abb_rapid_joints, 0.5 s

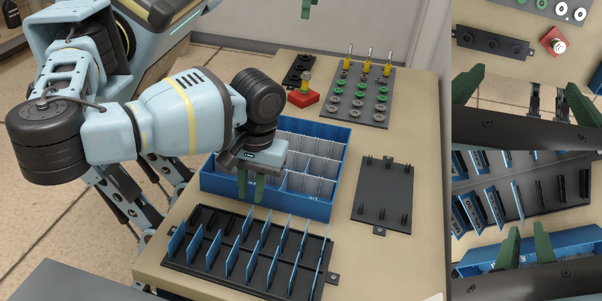R joints 130 67 -98 117 -86 90 -40, 446 -333 86, -1 0 -100, -100 1 1, 20. L joints 149 56 -92 116 -65 103 -118, 419 260 245, -1 0 -100, 0 -100 0, 110. Torso joints 363. Base. Camera 605 -908 631, -27 75 -60, 94 34 0
T_ROB_R: MoveAbsJ [130.1,67.3,-98.3,117.2,-85.8,89.5,-39.8], vmax, fine, tool0;
T_ROB_R: g_MoveTo 19.7;
T_ROB_L: MoveAbsJ [149.2,55.8,-92.2,115.6,-65.3,102.6,-117.7], vmax, fine, tool0;
T_ROB_L: g_MoveTo 110.0;
Set_torso [363.1];
Set_base [0.0,0.0,0.0];

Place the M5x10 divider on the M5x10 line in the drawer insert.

T_ROB_R: MoveAbsJ [130.3,69.9,-99.5,114.6,-86.6,89.0,-45.2], vmax, fine, tool0;
T_ROB_L: MoveAbsJ [149.4,55.7,-92.1,115.5,-65.2,102.7,-117.6], vmax, fine, tool0;
Set_torso [361.9];
Set_base [0.1,0.0,0.0];
